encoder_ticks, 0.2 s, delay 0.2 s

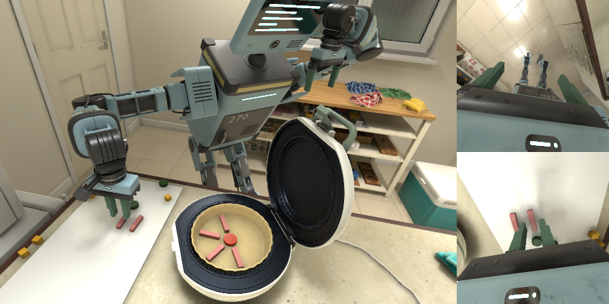R joints -37 82 73 102 -92 98 45, 359 -594 46, 1 0 -100, -66 -75 -1, 26. L joints 157 29 -82 105 132 -105 84, 352 100 311, 0 0 -100, 0 -100 0, 110. Torso joints 393. Base. Camera 896 -635 571, -69 48 -55, 53 84 7
1631,2975,2880,3211,1000,3166,2564,26,3835,2380,1118,3244,3545,854,3006,110,393,0,0,2048

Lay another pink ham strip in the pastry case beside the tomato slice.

1620,2970,2851,3216,992,3128,2566,26,3835,2380,1118,3244,3545,854,3006,110,393,0,0,2048
